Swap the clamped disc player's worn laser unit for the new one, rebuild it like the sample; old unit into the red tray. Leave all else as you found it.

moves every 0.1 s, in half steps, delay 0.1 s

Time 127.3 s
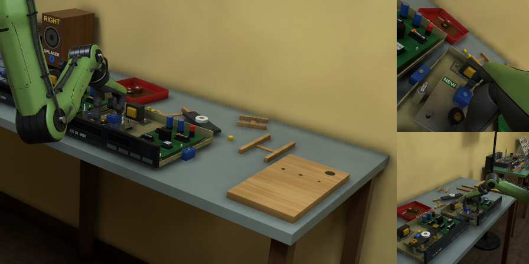C521 R452659678502600501558498582050t515503625i515592626m506546563r490543555e427630587

Rm500499506r500499505
Ri500502500r500499506
R500494500m500500506r500499506
R500486500m500500505r500499505
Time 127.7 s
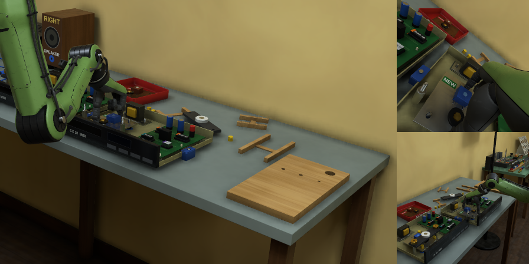C521 R452659678502600501558498582057t515498625i515596626m506544568r490541561e427630587

R498472501499500498500m500499505r500499504
R498454501
R500458500500500497500
R500480500
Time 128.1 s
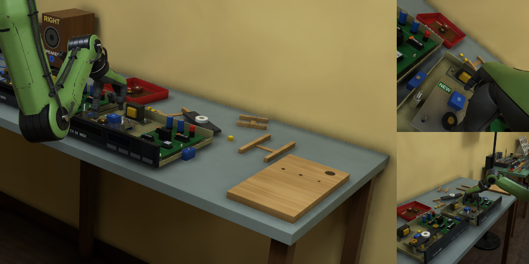C521 R452652679503600501558498581056t515498625i515596626m506543574r490540566e428630589

hold
hold
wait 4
R498500501
hold
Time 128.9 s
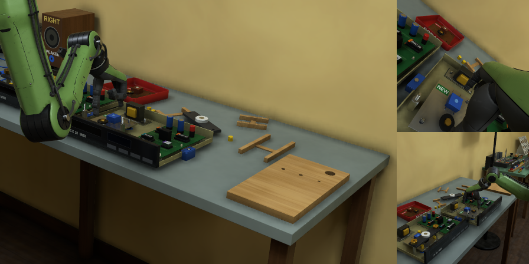C521 R452651678504600501558497582056t515498625i515596626m506543574r490540566e428629589

hold
R500500500
R501492502t500507500i501493500
R504478505499500498500t500511500i501489500
R512470519499502498500t500511500i500490500
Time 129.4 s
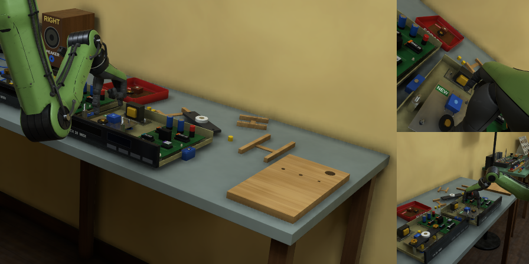C521 R452649679504600501558497581050t515502625i515591626m506543574r490540566e428630590

R524474542500504500500t500510500i500490500
R533484558500506500500t500510500i500489500
R537492563498506501500t500509500i500489500
R537496563500506503500t500509500i500488500
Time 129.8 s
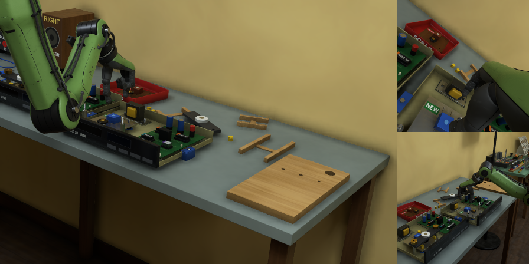C521 R458645690504600499561498579028t515516625i515576626m506543574r490540566e432628604

R537498563501506502500t500509500i500494500
R538500561501504502500t500509500i500493500
R538500561501504502500t500505499i500491498
R538498561t500502500i500497500
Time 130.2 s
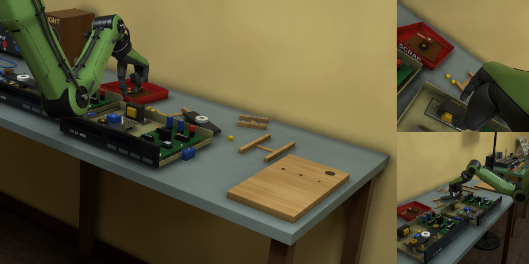C521 R465645702502600499564499577015t515526625i515568626m506543574r490540566e434625615

R539498563501502502500t500501500
R538504561
R537512560
R531522552501500502500
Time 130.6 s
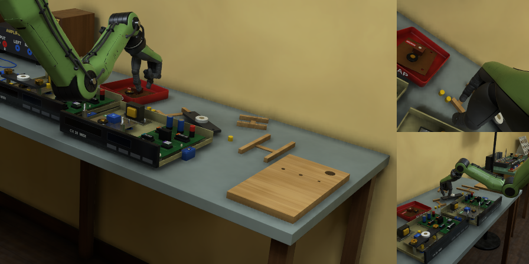C521 R475646718501600499565500576012t515527625i515566626m506543574r490540566e438617631

R522534536
R513540520500498500500
R505536506502498499500
R503524500
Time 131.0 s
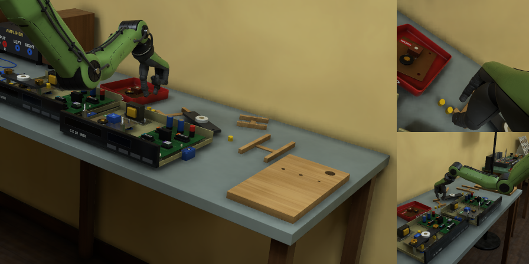C521 R478654724500600500564500577012t515527625i515566626m506543574r490540566e438615636

hold
R499502498500500500500
hold
hold
R505514504
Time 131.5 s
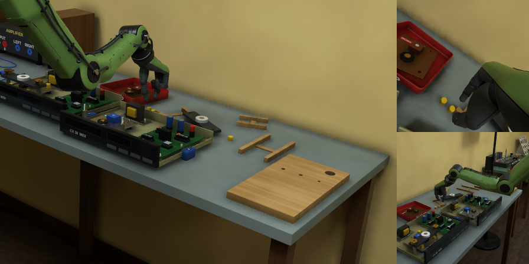C521 R478655723500600500564500577012t515527625i515566626m506543574r490540566e438615635

R510528510500498500500
R510536513
R507536510500498500500
R505530504
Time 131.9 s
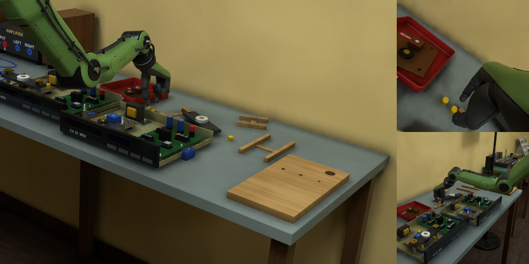C521 R480661725500600500563500578012t515527625i515566626m506543574r490540566e438613638

R503524500
R501518502500498500500
R500514500
hold
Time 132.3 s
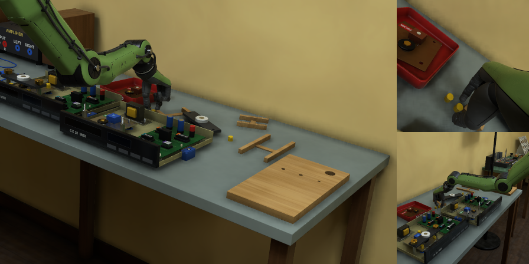C521 R480666726500600500562500578012t515527625i515566626m506543574r490540566e438613638

R500502500
hold
hold
Rt500505500i500494500
Rt500506500
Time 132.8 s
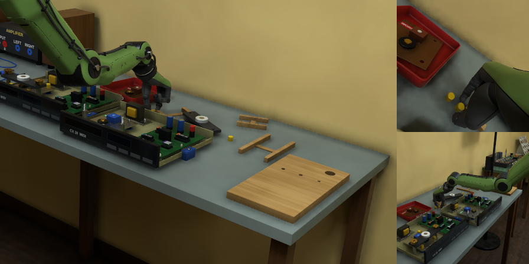C521 R480667726500600500562500578012t515527625i516565626m506543574r490540566e438613639

Ri501493500
Rt500505500i501494500
Rt499505500
Rt500502499i500495498
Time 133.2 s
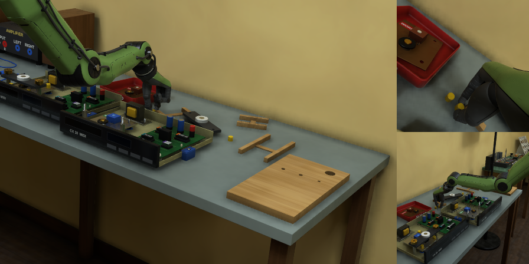C521 R480667726500600500562500578003t515533625i516559627m506543574r490540566e438613639

Rt501506498i501491497m500500499r500500499
Rt502509497i502489496m500500497r500500497
R500498500t502513496i502489496
R500490500m500500497r500500497
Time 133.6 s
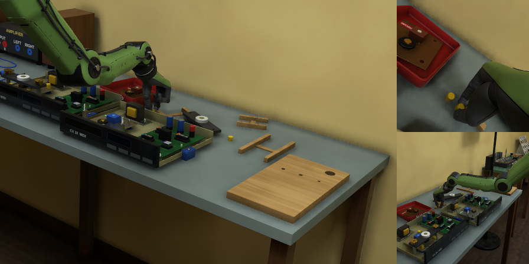C521 R480667726500600500562501578002t515533625i516557626m506543572r490540563e438613638

R500480500t501513496i501488496m500500497r500500497
R500466500500500497500m500500497
R499452498i502488496m500500497r500500497
R497436492
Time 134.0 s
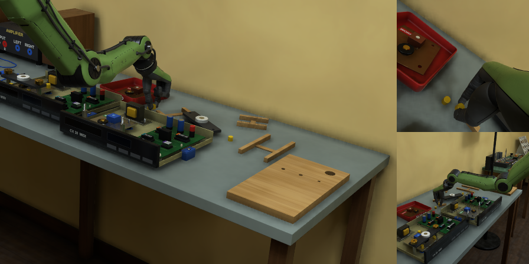C521 R480660726501600500562499578002t515534624i516557626m506544568r490540560e438613638

R492426483499502498500m500500497r500501497
R484434462499506498500
R477450439498508501500m500500497r500501498
R473472423498510501500
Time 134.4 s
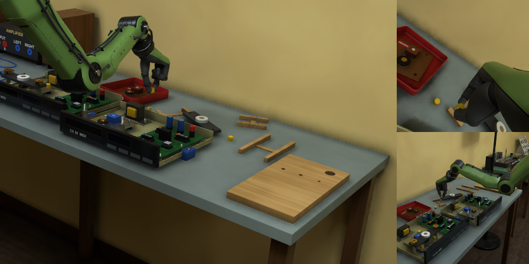C521 R478647720502600500564499577002t515534624i516557626m506544566r490541557e439615634

R471490414501512502500
R470500413501512502500m500501498r500501499
R468502414500512503500
R470504415500512503500
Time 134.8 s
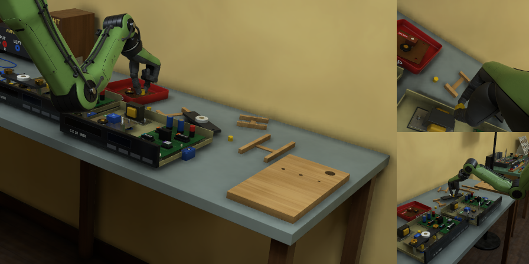C521 R471644699501600500572499570002t515534624i516557626m506545563r490542556e439624614

R472510419500512503500
R478524437
R486536461498500501500
R492540483498496501500
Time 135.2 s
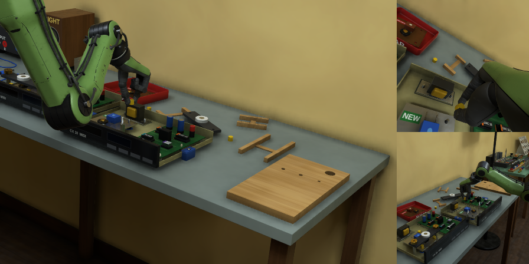C521 R466648685500600500575500566002t515534624i516557626m506545563r490542556e438626601

R498538497
R500530500500496500500
R500520500
R500510500500498500500
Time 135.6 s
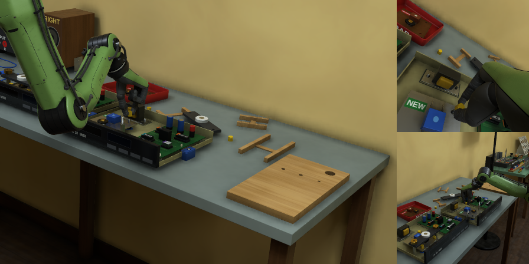C521 R466655684500600500573500568002t515534624i516557626m506545563r490542556e436627597

hold
hold
R498500501
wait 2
R500506500
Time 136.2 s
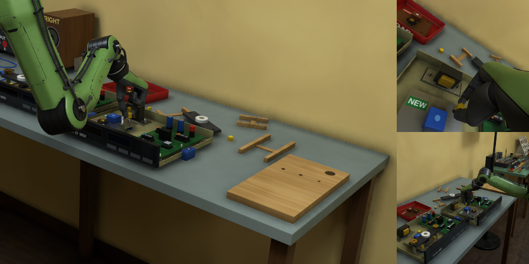C521 R466656684500600500573500568002t515534624i516557626m506545563r490542556e436627596

R500514500500498500500
R500516500
R500512500
R500508500
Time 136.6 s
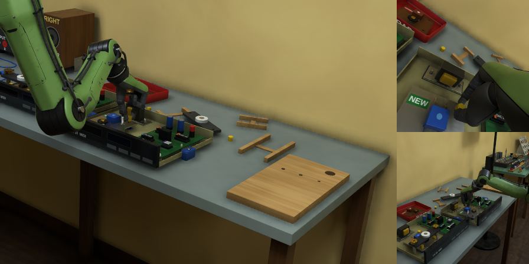C521 R466659684500600500572500569002t515534624i516557626m506545563r490542556e436627596

hold
hold
hold
Rt501506498i501494498
Rt499500500i500499500
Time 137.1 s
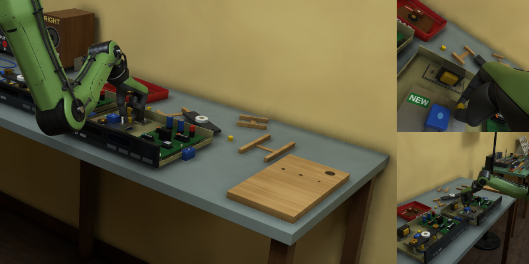C521 R466659684500600500572500569003t515534624i516557626m506545563r490542556e435627596

Rt500499500i500501500
Rt500497500i500503500
Rt500496500i499504500
Rt500495500i499506500m500500502r500499502
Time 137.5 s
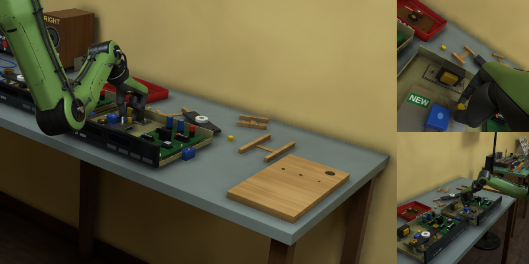C521 R466659684500600500572500569007t515530625i516561626m506545562r490542556e435627596

Rt500499500m500497504r500499505
Ri500502499m500500505r500498506
Rm500500504r500499506
Rm500500507r500499505
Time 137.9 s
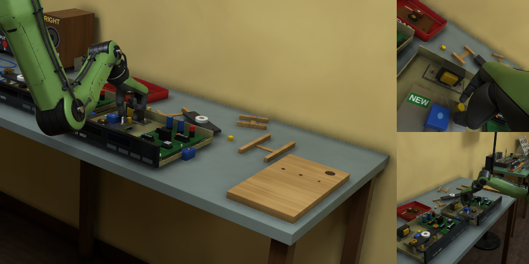C521 R466659684500600500572500569010t515529625i515565625m507544567r490540562e435627596

R500496500
R499490498m500500505r500500502
R499484498
R499480498500502500500
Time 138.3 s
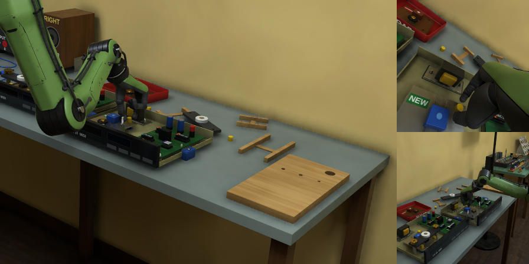C521 R466658684500600500572500569010t515529625i515565625m507543574r490540565e436627596

R500482500
R500490500500502500500
R500498500
hold
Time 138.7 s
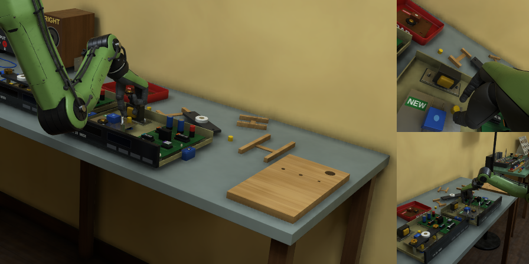C521 R466655684500600500573500568010t515529625i515565625m507543574r490540566e436627596

hold
Rt500506500i500496500
hold
Rt500505500i500496500
Rt500505500i500496500
Rt500505500i500496500
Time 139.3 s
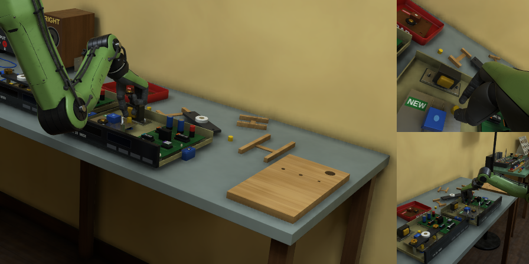C521 R466655684500600500573500568002t515535625i515561625m507543574r490540566e436627596

Rt500505500i500495500
Rt500505500i501495500
Rt500504500i501495500
R500502500i501495500
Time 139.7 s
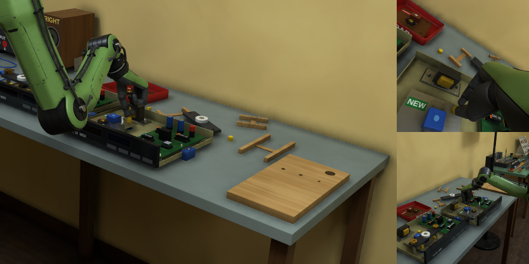C521 R466655684500600500573500568000t515541625i516555626m507543574r490540566e436627596

R501506502t500505498i500496498
R503512500t501510497i501491497m500500497r500500498
R502516499500498500500t501509497i501493497r500500497
R502520496t501506499i501495499m500500497r500500497
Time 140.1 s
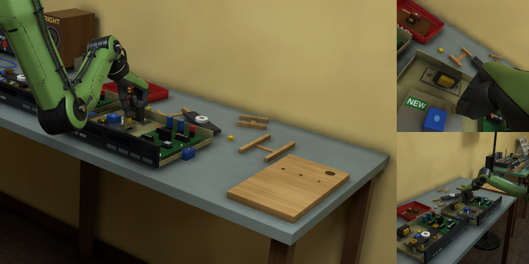C521 R466656684500600500573500568000t515542625i516553625m507544573r490540565e436627596

R502528493t501510497i501492497m500500497r500500497
R502534493t502511496i502490496m500500497r500500497
R502532493497498502500t502512496i502489496m500500497r500500497
R502532493t502512496i502488496m500500497r500501497
